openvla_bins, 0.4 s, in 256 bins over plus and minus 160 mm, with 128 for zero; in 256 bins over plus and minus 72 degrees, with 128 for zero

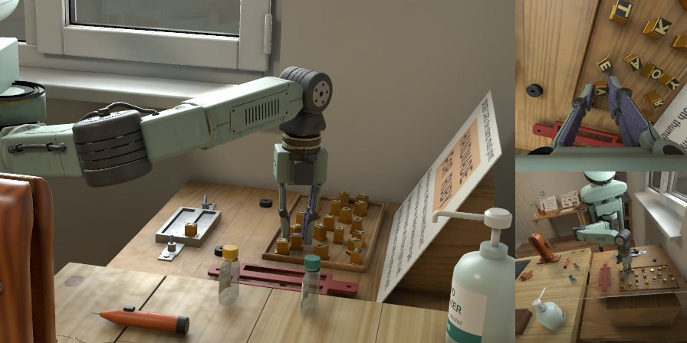R 66 101 1466, -4 95 32, 99 1 10, 24. Base. Camera 585, 4 -95 -31

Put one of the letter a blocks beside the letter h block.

128 128 128 128 128 128 31 128 128 128
